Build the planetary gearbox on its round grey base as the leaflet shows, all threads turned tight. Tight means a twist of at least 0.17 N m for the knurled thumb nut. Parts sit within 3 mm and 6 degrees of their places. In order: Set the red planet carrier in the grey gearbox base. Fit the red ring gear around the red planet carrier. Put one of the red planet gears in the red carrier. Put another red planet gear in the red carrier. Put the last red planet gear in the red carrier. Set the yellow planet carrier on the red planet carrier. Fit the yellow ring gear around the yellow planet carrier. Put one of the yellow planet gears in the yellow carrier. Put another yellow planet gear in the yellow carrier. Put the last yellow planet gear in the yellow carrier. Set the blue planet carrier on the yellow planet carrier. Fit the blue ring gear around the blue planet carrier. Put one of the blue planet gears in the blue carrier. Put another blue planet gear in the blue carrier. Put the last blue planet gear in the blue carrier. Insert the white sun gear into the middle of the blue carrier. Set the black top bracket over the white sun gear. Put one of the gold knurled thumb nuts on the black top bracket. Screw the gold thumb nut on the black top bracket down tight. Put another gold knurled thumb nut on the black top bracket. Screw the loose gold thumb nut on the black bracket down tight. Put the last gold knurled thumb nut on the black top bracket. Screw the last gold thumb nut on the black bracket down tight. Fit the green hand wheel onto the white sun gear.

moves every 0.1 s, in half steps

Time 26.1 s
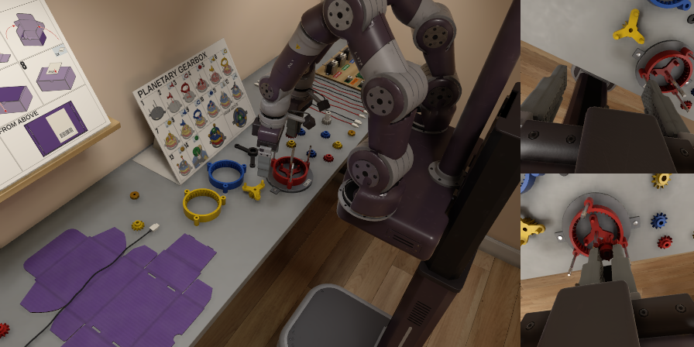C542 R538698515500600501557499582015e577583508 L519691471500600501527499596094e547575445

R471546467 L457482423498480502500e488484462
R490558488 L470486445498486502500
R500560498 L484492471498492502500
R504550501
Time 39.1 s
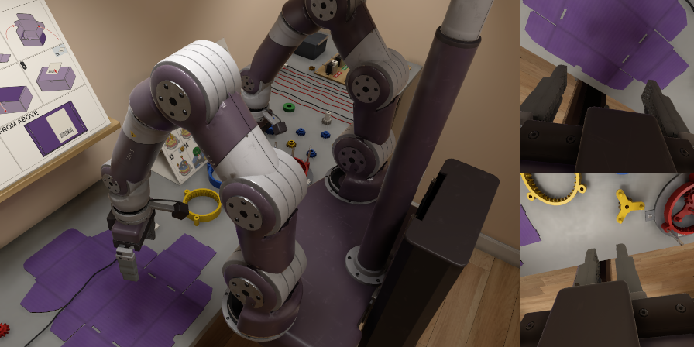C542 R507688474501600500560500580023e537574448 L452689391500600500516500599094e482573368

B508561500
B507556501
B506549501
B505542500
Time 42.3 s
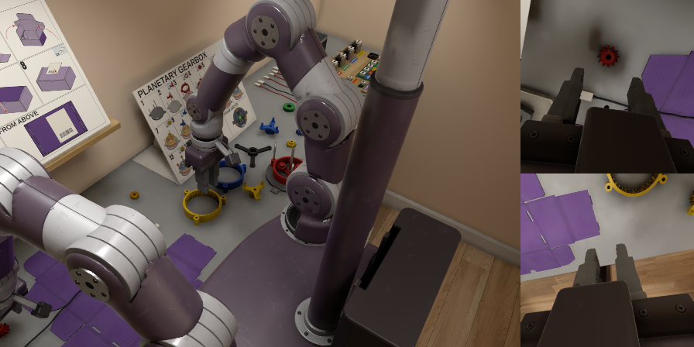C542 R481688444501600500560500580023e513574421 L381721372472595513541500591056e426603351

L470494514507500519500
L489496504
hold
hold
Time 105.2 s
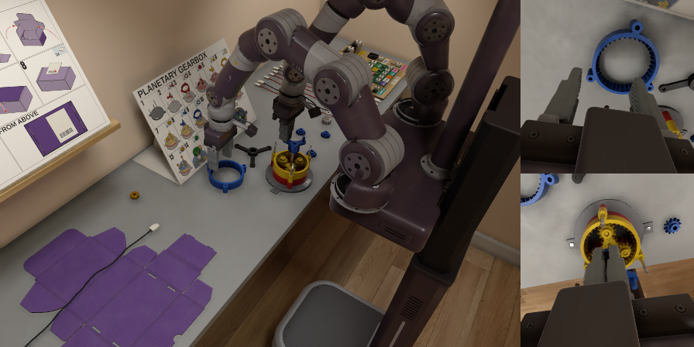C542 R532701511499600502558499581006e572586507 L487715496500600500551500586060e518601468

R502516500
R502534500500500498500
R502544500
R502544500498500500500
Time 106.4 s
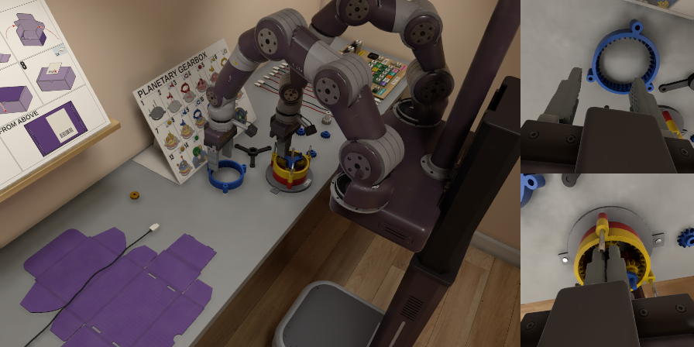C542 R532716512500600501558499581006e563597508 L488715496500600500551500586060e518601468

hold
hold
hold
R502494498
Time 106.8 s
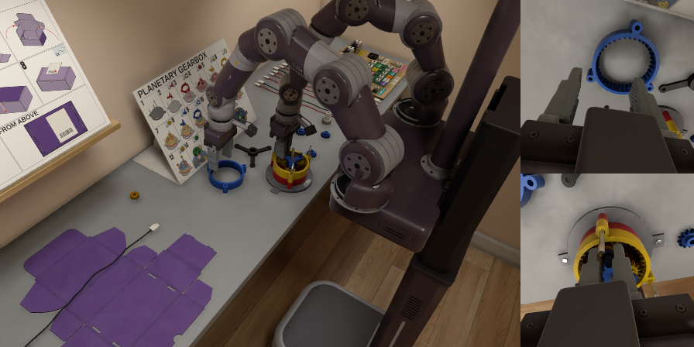C542 R532717512501600501558499581016e563597509 L487715496500600500551500586060e518601468

R502476498
R502454498 L504500503
R504432501 L512506512
R511422508498500500500 L521512523
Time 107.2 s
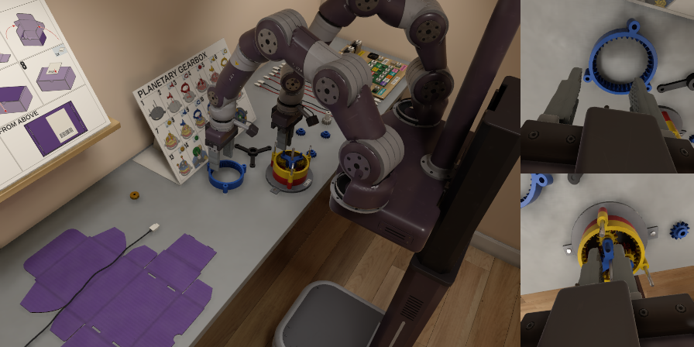C542 R532708512500600501558499581016e567591508 L488716497500600500551500586060e519601469

R535442538498498500500 L524516530
R562476568498496500540 L520514529
R578508587500496500500 L513510518
R581528589500494500500
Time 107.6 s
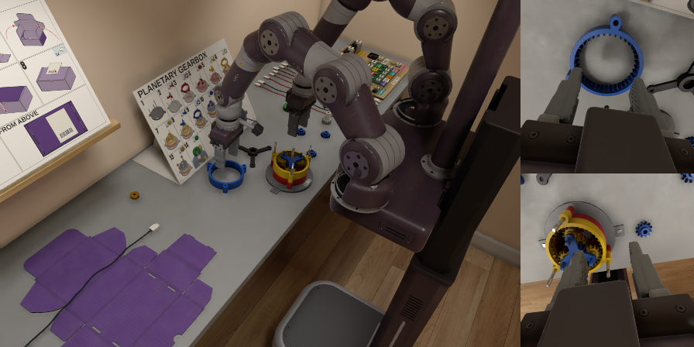C542 R544703526499600499556501583057e576584515 L492719503500600500551500586060e520604473

R583540590500494498500
R583544590502494498500
R582544587502494498500
R582546585502494500500
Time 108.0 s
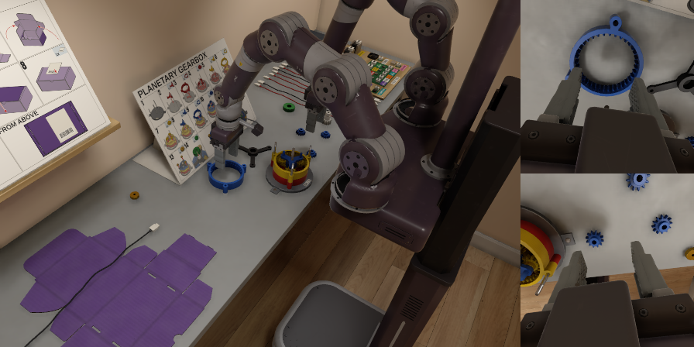C542 R559711542500600499553501585056e580588529 L492719503500600500551500586060e520604473

R576542583502496500500 L502498498
R571540576502496498500
R556530557502496498500
R540522541
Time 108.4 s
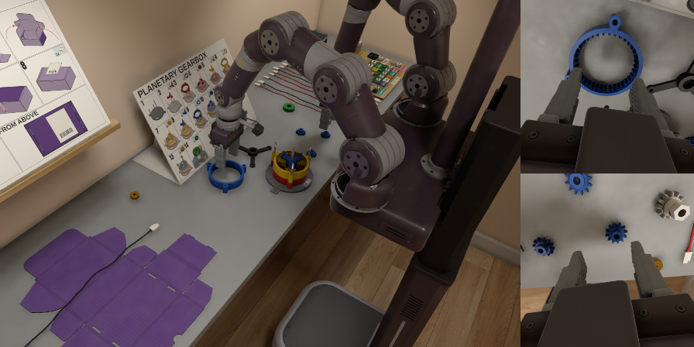C542 R573719558500600499550501586056e586594543 L492719503500600500551500586060e520604473

R523510520
hold
hold
hold
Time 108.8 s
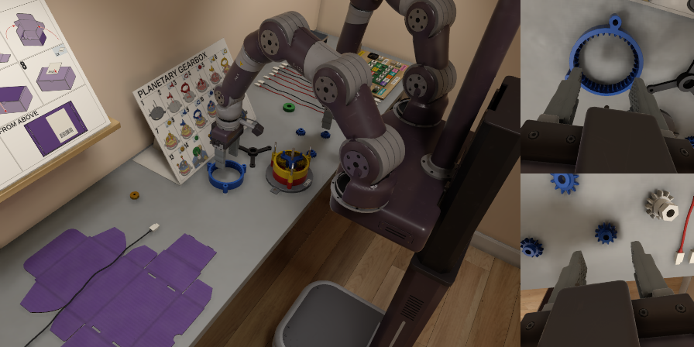C542 R575720560500600500550500587056e587595546 L492719503500600500551500586060e520604473

hold
hold
hold
R500500498
hold
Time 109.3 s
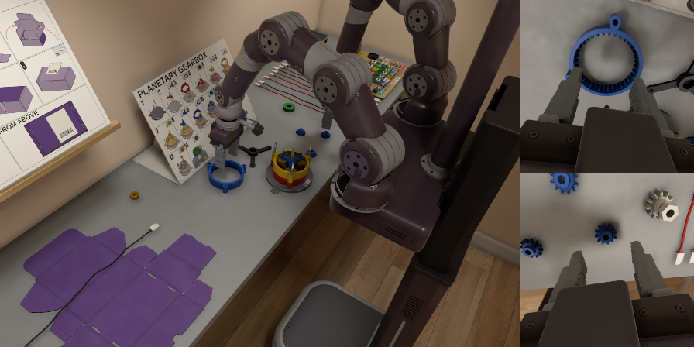C542 R575720560500600500550500587056e587596546 L492719503500600500551500586060e520604473

R500498498
hold
hold
L500514498500500500503
L501530496
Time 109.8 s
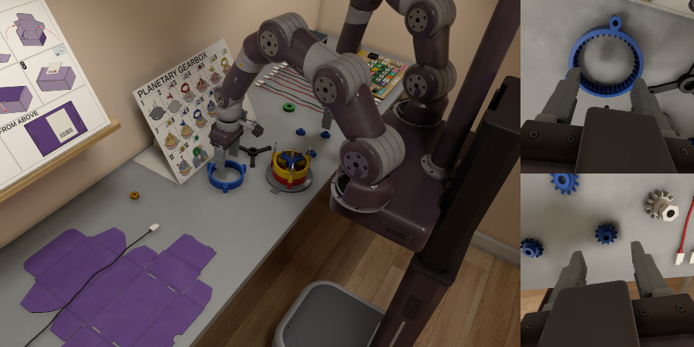C542 R575720560500600500550500587056e587595546 L492720503500600500551500586063e520605473

L501540496
L500540498
L502534498
L502526498
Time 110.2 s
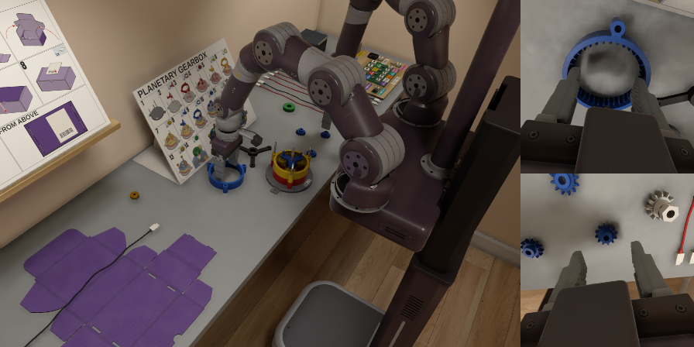C542 R575720561500600500550500587056e587595546 L492729502500600500551500586063e518611475

L503514496
L501504496500500500514
L500498498
hold
hold
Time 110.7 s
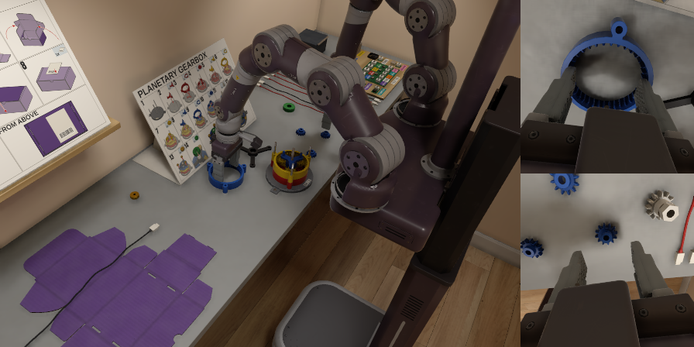C542 R575720560500600500550500587056e587595546 L492730502500600499551500586074e518613476

L500494498
L500478498
L504456499
L520428499
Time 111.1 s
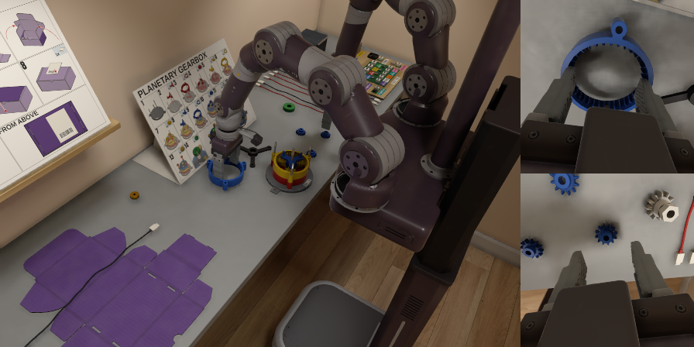C542 R575720561500600500550500587056e587596546 L492726502500600500551500586074e519609475

L540410502500502500500
L560400505500504500500
L574402505500504498500
L588412507500504498500
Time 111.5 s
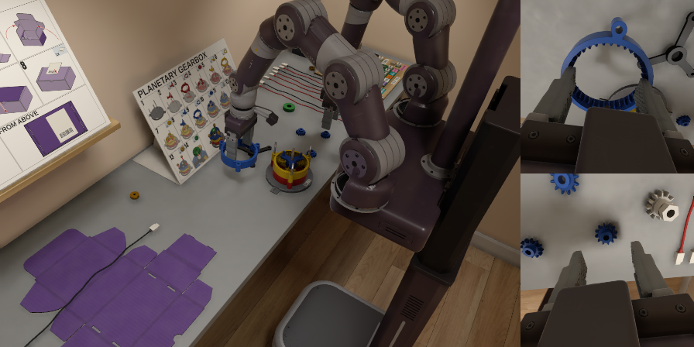C542 R575720560500600500550500587056e587596546 L503707503500600500552500585074e529593471

L600426509500504498500
L614452509500506498500
L622474509
L620490508498504498500
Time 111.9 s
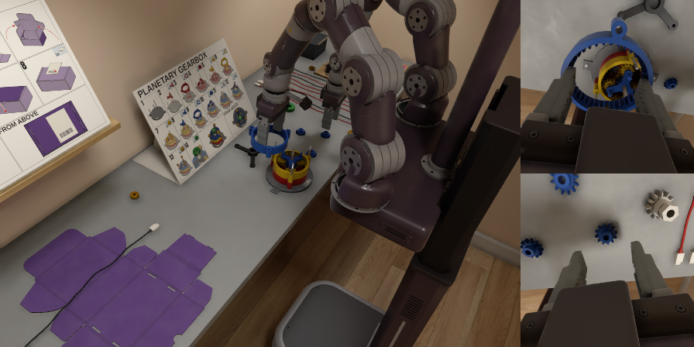C542 R575720560500600500550500587056e587596546 L525696506499600501555500584074e545582468

L604500508498504498500
L570518505
L536532502
L512526498
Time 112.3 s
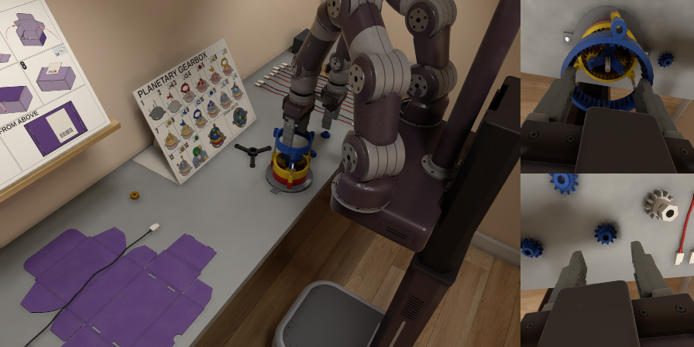C542 R575720561500600500550500587056e587596546 L540699507500600500556501583074e552583471

hold
hold
hold
hold
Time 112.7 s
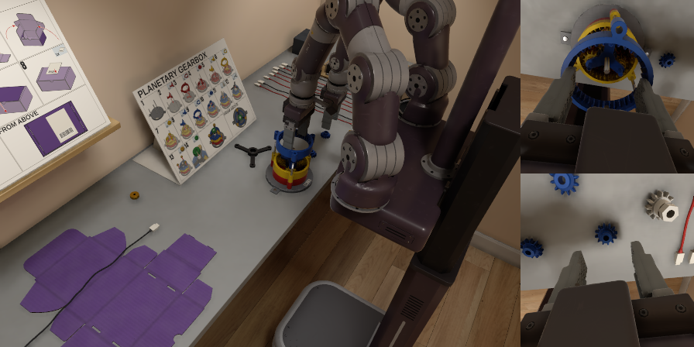C542 R575720561500600500550500587056e587596546 L541701507500600500556500583074e552584471

hold
L500508498
L500516498
L500518498
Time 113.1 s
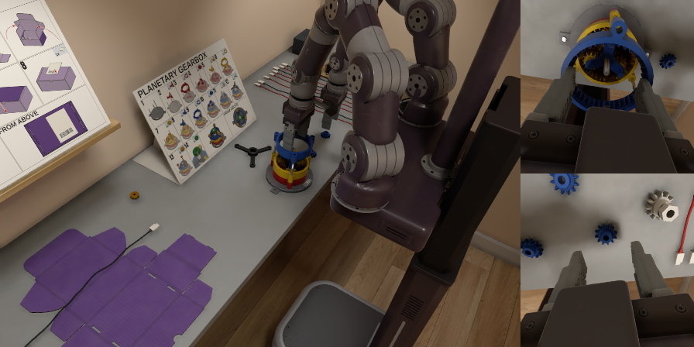C542 R575720561500600500550500587056e587596546 L541702507500600500556500583074e551585472

L500514498
L500512498
L500512498
hold
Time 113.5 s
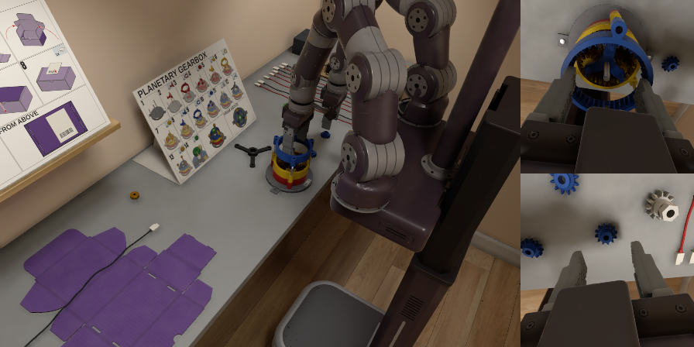C542 R575720560500600500550500587056e587596546 L541706507500600500557500583074e551587474

hold
L500498498
hold
R500500498500500500474
R501514496500498500500
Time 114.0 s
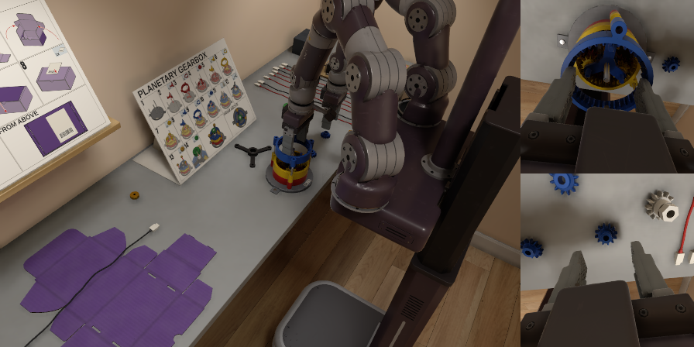C542 R575721561500600500550500587042e587596546 L541706507500600500557500582074e551587474

R501528496 L502500498
R501536496 L502512498500500502500
R501540496500498500500 L500526498
R501534496 L501530496
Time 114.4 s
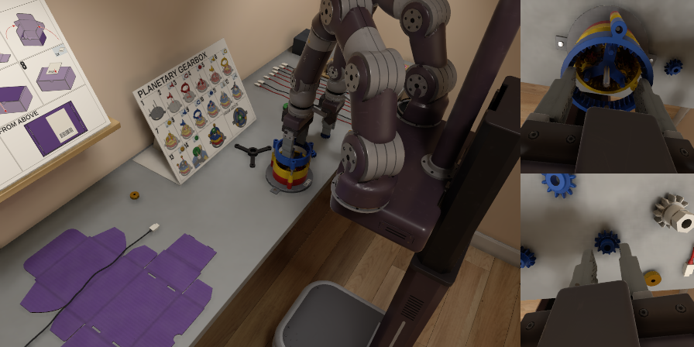C542 R575728560500600500549500587030e584602549 L541709507500600499557501582073e550589476

R500524498 L503528496
R500512498 L502522498
R503502496500500502478 L500518498502500500492
R503498496 L500510498
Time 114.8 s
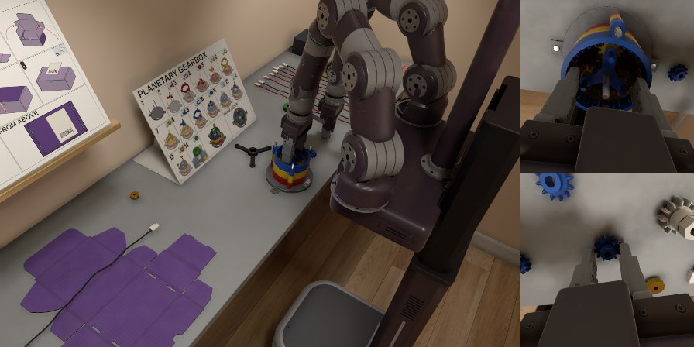C542 R575731560500600500548500587030e583605550 L541714507500600500557501582065e550593479

L501502496500500500500
R500498498
R498496498 L501496496
R495478493 L501478496
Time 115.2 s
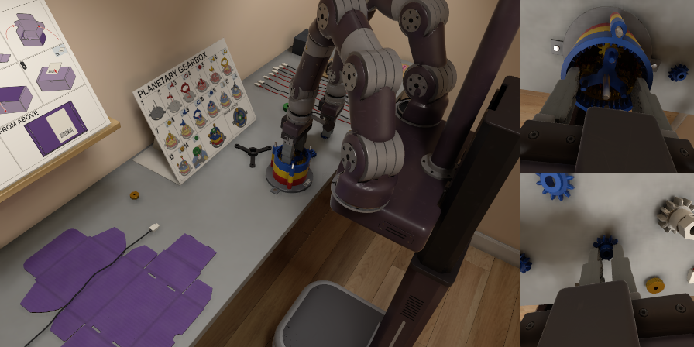C542 R575731560500600499549501587015e584605550 L541714507500600499557501582066e549593479

R490458484 L499456496
R470444461502502500500 L489434494
R451442436500504498500 L473430490500500500495
R436438419500504498500 L434456484500498500500
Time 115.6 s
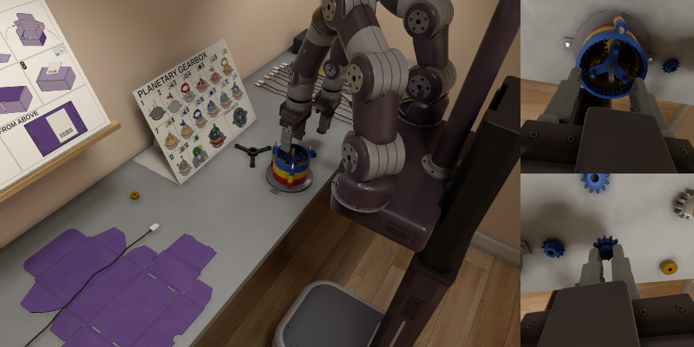C542 R568720551500600500550500586015e581596541 L537701506499600500557500582061e550585472

R428438414500504500500 L396494476
R425438411498504500500 L379526471500496500500
R425438410498506500500 L379538471
R427438410 L383544474500496502500
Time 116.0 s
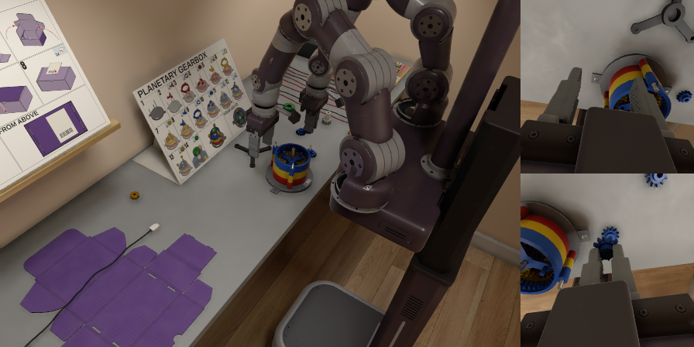C542 R553707533501600501553499585015e578587524 L513707501501600500555500584061e537589470

R429438408498504502500 L385548472500496502500
R427446406498504502500 L393548473499496504500
R427460408498506502500 L403544475499496504500
R441496426 L424534482
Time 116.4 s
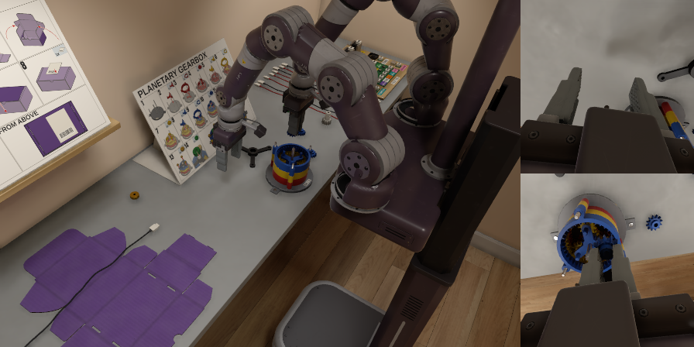C542 R538698515500600501556499583015e577582510 L492716496500600500552500585061e522599469

R459530449 L447524488502498502500
R482548475 L473512494
R495546491
R502528498
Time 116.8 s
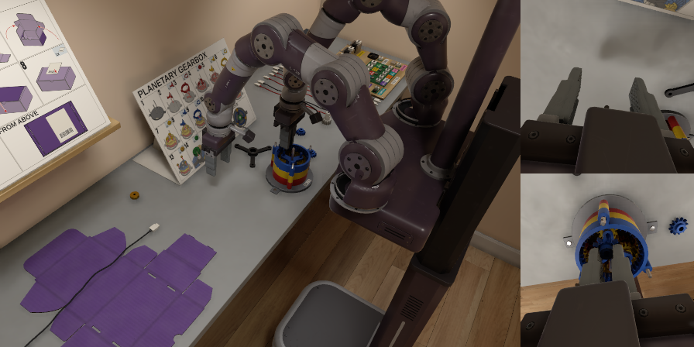C542 R534706510500600500556500583015e569588507 L486719495500600500552500585061e517603468

hold
hold
hold
R502506500500498500500
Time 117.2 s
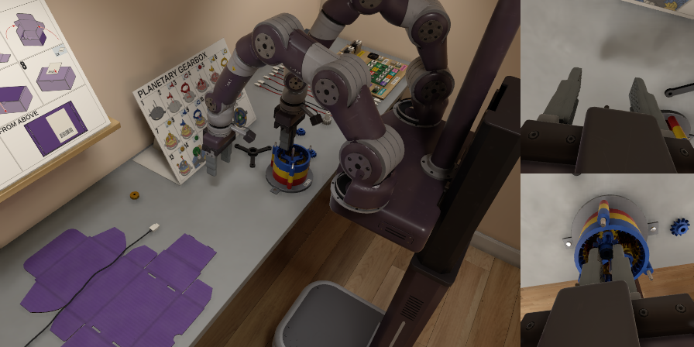C542 R534707510500600500556500583015e569589507 L487718495500600500552500585061e517603468

R504514503500494498500
R504518503
R502516500
R502514498
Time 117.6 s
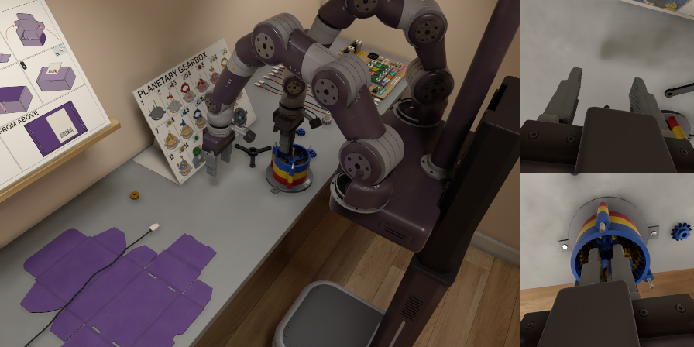C542 R534710510501600500554500584015e566592508 L486719495500600500552500585061e517603468

R504514499
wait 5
R502498500
hold
hold
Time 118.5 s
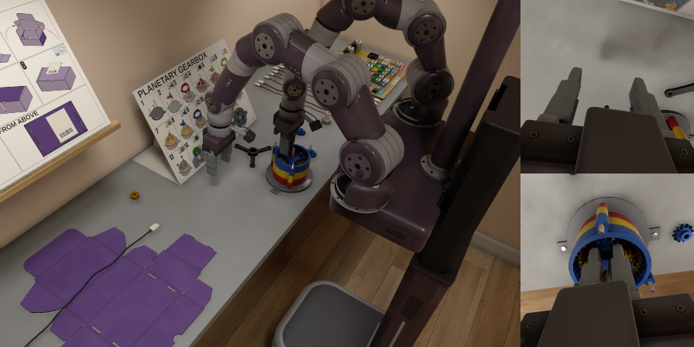C542 R534712510501600500554500584015e566593508 L486719495500600500552500585061e517603468

R502504500498500502500
R502510500498502502510
R502508500500502502508
hold
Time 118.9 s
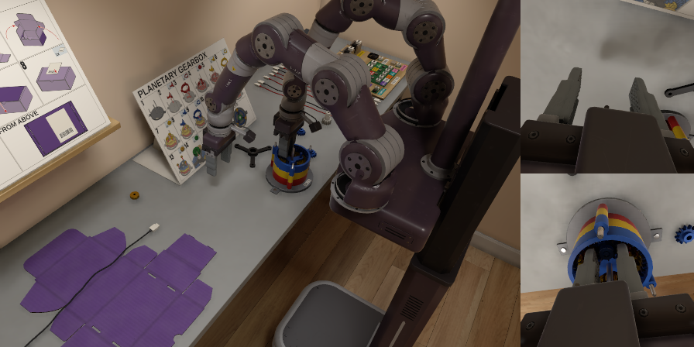C542 R534714510500600499554501584025e565594508 L487719495500600500552500585061e517603468

hold
R502494500
R502476500
R502456502
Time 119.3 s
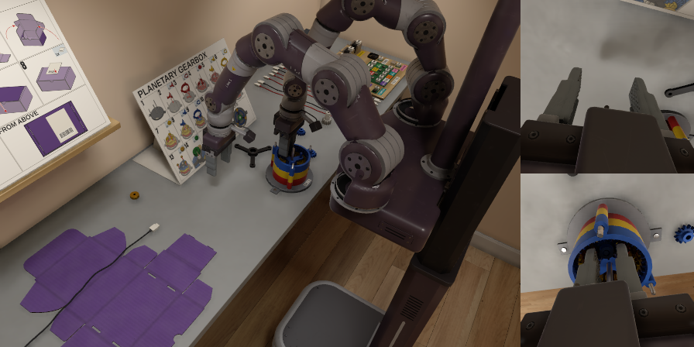C542 R534713511499600499554501584023e566592508 L486719495500600500552500585061e517603468

R506436511500496500500
R510430526500492500533
R523460562500482498500
R533500598500472498500
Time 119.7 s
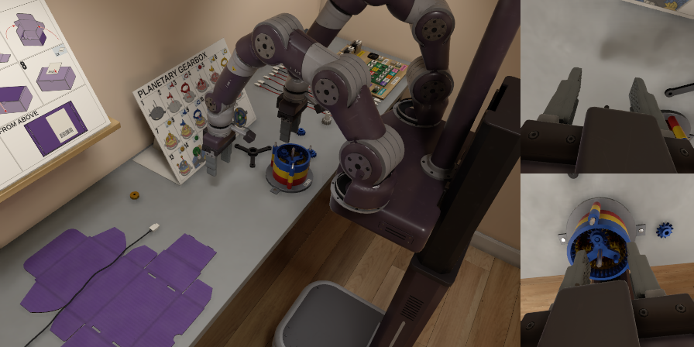C542 R535701514499600499551501586047e574585511 L487718495500600500552500585061e517603468

R539532613500468498500
R539546613500466500500
R540552611500466500500
R540552609502466500500
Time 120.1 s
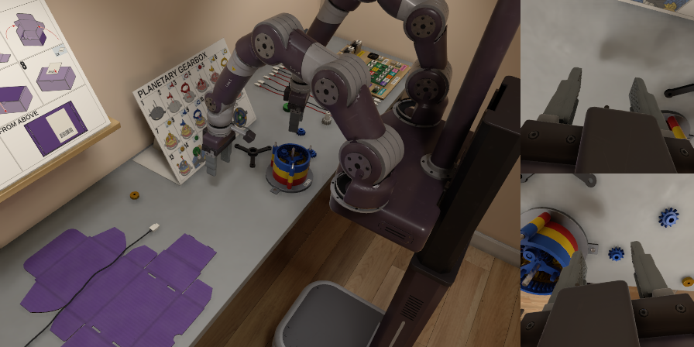C542 R544709540500600498527502596056e573590527 L486719495500600500552500585061e517603468

R537548603502468500500
R534546594502470500500
R527536575502478500500
R520526554502484500500
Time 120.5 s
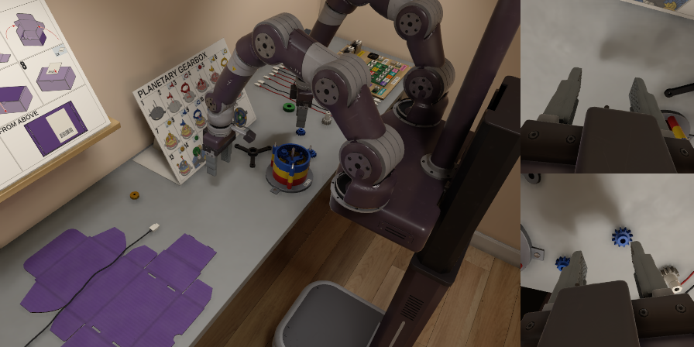C542 R550717558500600498509502600056e574598541 L487718495499600500552500585061e517603468

R512512526 L500498498
R505504507
hold
R500498498502500500500
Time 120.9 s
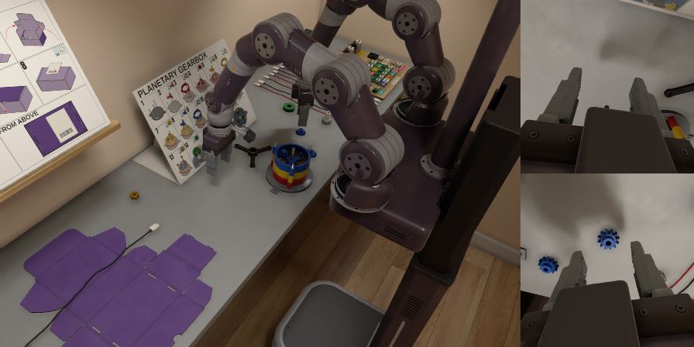C542 R551720563500600499504501600056e575600543 L486718495499600500552500585061e517603468

hold
R502502500500500500474
R502514498500498500500
R500528498502498500500
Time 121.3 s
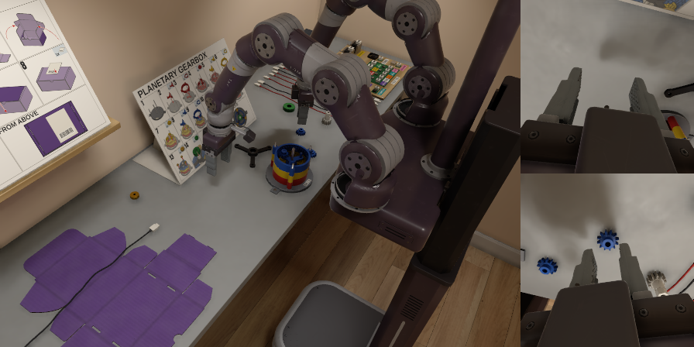C542 R551721563500600499503501600030e574601544 L486718495499600500552500585061e517603468

R500538498502498500500
R500540500502498500500
R500536498
R500526498
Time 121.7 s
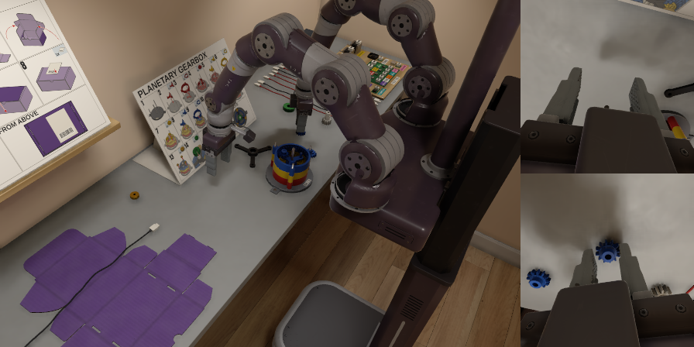C542 R551729563500600500502500600030e571608546 L486718495499600500552500585061e517603468

R502512498
R502502498502500500479
hold
R500498498500500500500
